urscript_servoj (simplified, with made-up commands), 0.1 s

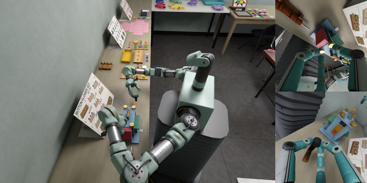R joints 52 32 -45 73 -108 128 139, 453 -124 101, -50 74 -44, 83 56 0, 11, tips 0 -33 146, 3 1 146, -4 1 146. L joints 108 67 -94 117 -92 101 21, 388 258 235, -7 -37 -93, 100 0 -8, 29, tips 0 43 147, 10 -6 147, -11 -6 146. Torso joints 335. Base. Camera 130 734 1056, 23 -68 -70, -95 -32 0
right: servoj([0.9127, 0.5660, -0.7836, 1.2777, -1.8792, 2.2337, 2.4261])
right: rq_move(235)
right: set_thumb([0.000, -0.033, 0.146])
right: set_index([0.003, 0.001, 0.146])
right: set_middle([-0.004, 0.001, 0.146])
left: servoj([1.8863, 1.1613, -1.6399, 2.0438, -1.6075, 1.7544, 0.3715])
left: rq_move(203)
left: set_thumb([0.000, 0.043, 0.147])
left: set_index([0.010, -0.006, 0.147])
left: set_middle([-0.011, -0.006, 0.146])
set_torso([0.335])
set_base([0.000, 0.000, 0.0000])

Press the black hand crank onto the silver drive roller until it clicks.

right: servoj([0.7498, 0.4344, -0.5680, 1.3288, -1.8427, 2.0146, 2.6957])
right: rq_move(214)
right: set_thumb([0.000, -0.016, 0.140])
right: set_index([-0.019, -0.010, 0.129])
right: set_middle([0.018, -0.010, 0.129])
left: set_thumb([0.000, 0.043, 0.146])
left: set_middle([-0.011, -0.006, 0.147])
